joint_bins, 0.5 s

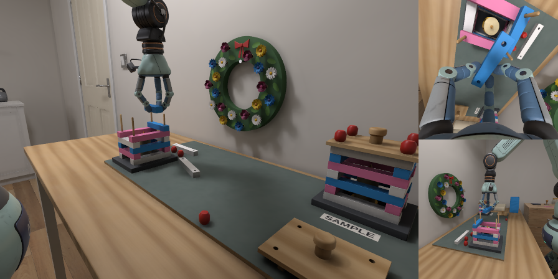R joints -12 12 112 -2 46 23, 420 92 200, 4 1 -100, 98 -17 3, 21, tips 0 -24 147, 13 10 144, -12 10 145. Torso joints 268. Base. Camera 53 -525 283, 67 70 -25, 73 -69 1

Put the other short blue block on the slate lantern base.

97 120 144 121 123 130 12 128 128 128 129 127 128 128 128 128 128 128 128 128
